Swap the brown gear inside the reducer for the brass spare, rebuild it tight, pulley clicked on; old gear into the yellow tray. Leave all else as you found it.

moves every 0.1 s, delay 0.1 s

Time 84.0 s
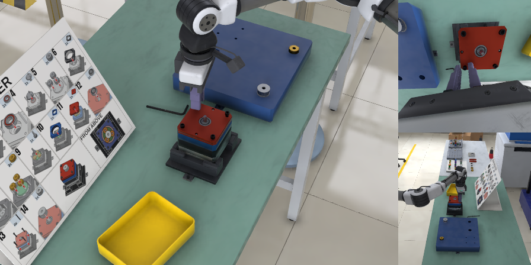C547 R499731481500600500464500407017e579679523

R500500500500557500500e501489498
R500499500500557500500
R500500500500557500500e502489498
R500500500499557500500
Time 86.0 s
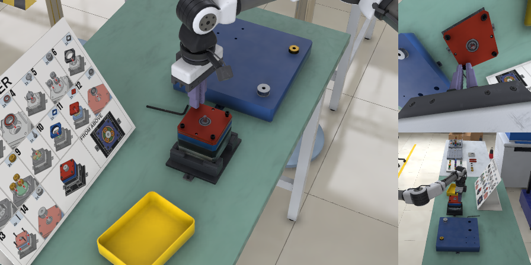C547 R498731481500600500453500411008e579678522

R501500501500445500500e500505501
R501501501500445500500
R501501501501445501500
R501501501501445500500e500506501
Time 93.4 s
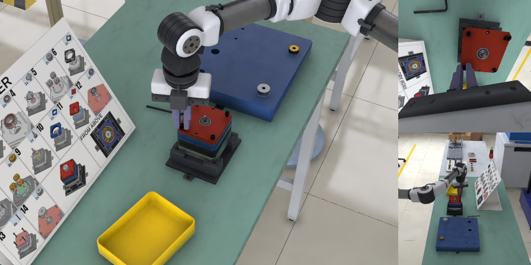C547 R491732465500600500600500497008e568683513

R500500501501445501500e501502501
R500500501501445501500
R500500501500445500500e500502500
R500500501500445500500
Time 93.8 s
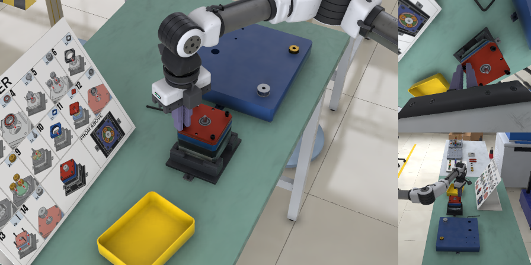C547 R491732465500600500566500575008e567685513

R500500501500446501500
R500500501501446501500e501501501
R500500501501448501510
R500500501500459500508
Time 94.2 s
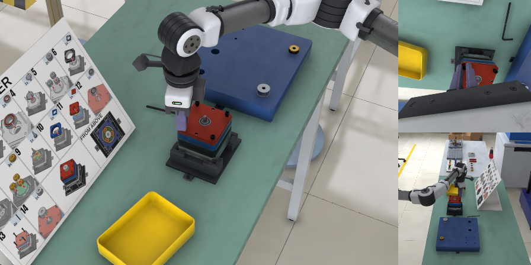C547 R491732465500600500503500600008e567686513

R500500501500473500500
R500500501500487500500
hold
R500501500500499500500
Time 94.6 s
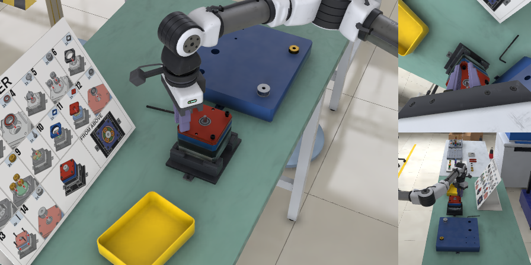C547 R491731466500600500461500592016e567687513

hold
hold
hold
R500500500500523500500e502495501
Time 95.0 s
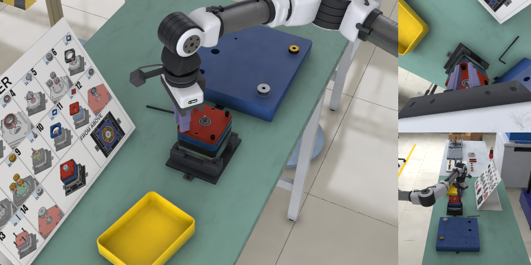C547 R491732466500600500460500592016e567687513

R500500500500546500500
R500499500500556499500e501495500
R500499499500556499500
R500500499500557500500e501495500
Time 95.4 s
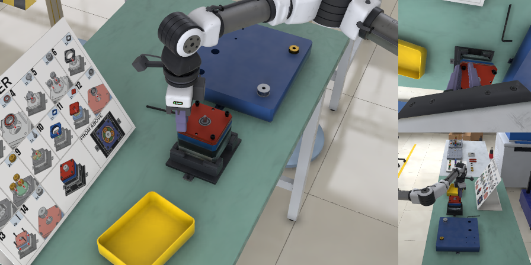C547 R491732466500600500520500598016e567686513

R500500500500557500500
R500500501500557500500e501494500
R500500500500557499500
R500500500500557499500
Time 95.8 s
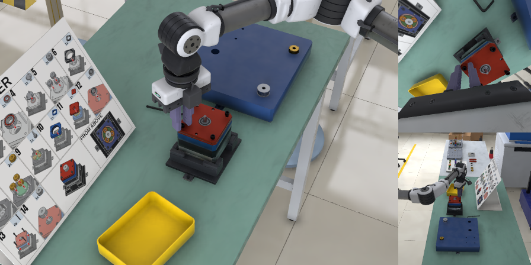C547 R491732466500600500585500552016e568684513

R500500499499557500500e500497500
R500500500500556500500
R501500500500556500500e500492499
R500500500500557499500
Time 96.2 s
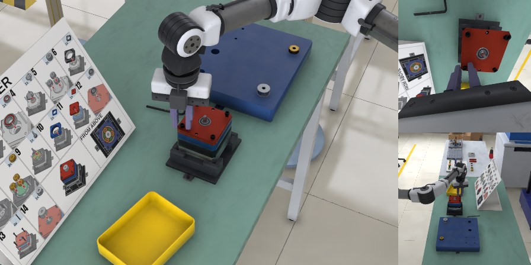C547 R491732466500600500597500475016e568683513

R500499500500557499500e501493499
R500500500499557500500
R500500500500557500500e502493500
R500500500500557500500
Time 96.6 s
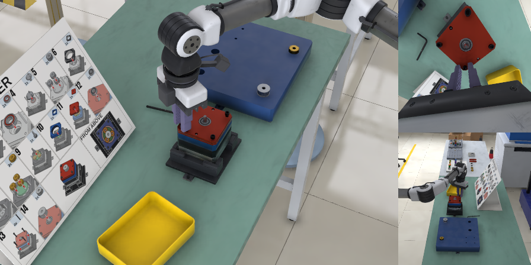C547 R491732466500600500538500408016e568680513

R500499500500556500500e500491498
R500500500499556500500
R500500500499557500500e501492499
R500500500499557499500
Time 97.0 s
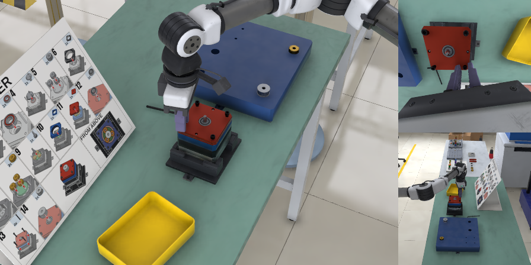C547 R491732465500600500469500405016e569677513

R500500500500557499500e502490498
R500500500500557500500
R500499500500557500500e502490498
R500500500499557500500
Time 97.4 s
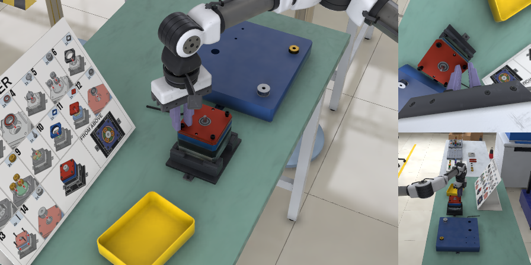C547 R491731465500600500410500457016e569674512

R499500500500556500500e501490497
R500500499500556499500
R500500500500554499483e501489496
R500500500499542500500
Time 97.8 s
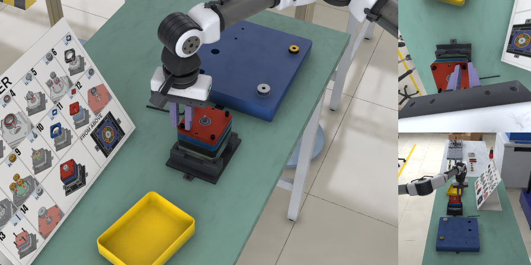C547 R491732465501600500410500544016e570669510

R500500500500524500500
R500500500500491500500
R500500500500461501500e499505502
R500500501500446501500
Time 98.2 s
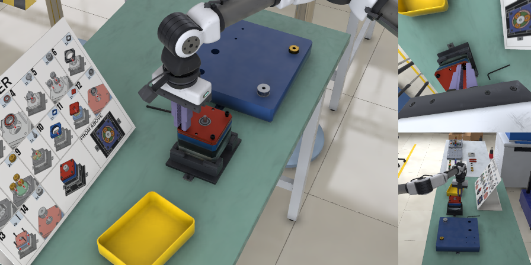C547 R491732465500600500408500540008e570669511

R500500501500443501500
R500500501500443500500e498510502
R500500500500443500500
R500500500501443500500e499507501
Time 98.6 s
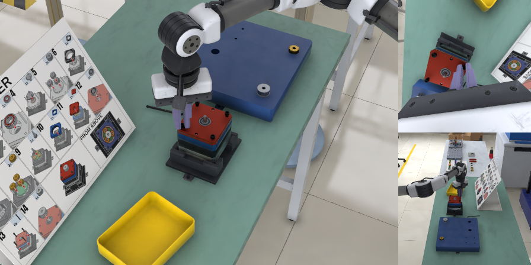C547 R491731465500600500405500470007e569673512

R500500501501443501500
R500500501500443501500e499507502
R500500501500443500500
R500501501500443500500e499506501
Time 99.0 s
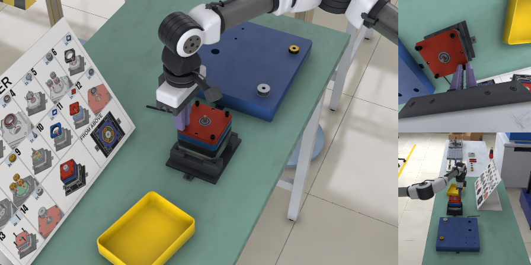C547 R491731465500600500466500406007e569677512

R500501501501443500500
R500501501501443501500e499506501
R500501501500443501500
R500501501500443500500e500506501
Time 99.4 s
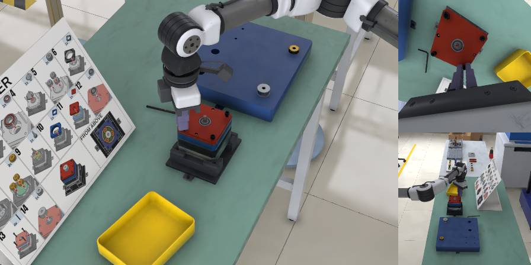C547 R491731465500600500536500407007e568679513

R500501501501443500500
R500501501501443500500e498504499
R500501501501443500500
R500501501500443501500e500504501
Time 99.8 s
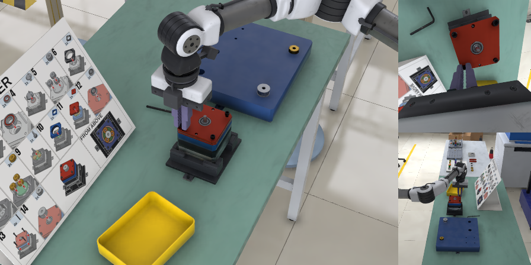C547 R491731465500600500596500472007e568682513

R500501501500443501500
R500501501500442501500e500503501
R500501501501442500500
R500501501501443501500e499504500
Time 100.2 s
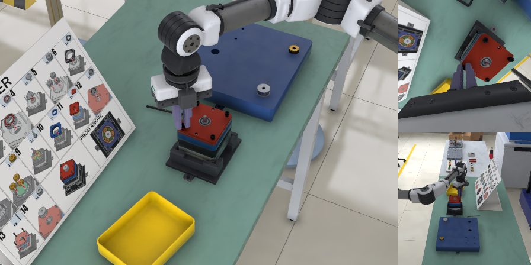C547 R491731465500600500586500552007e567684513

R500501501500443501500
R500501501500443501500e499503500
R500501501500443500500
R500501501500443501500e499501500
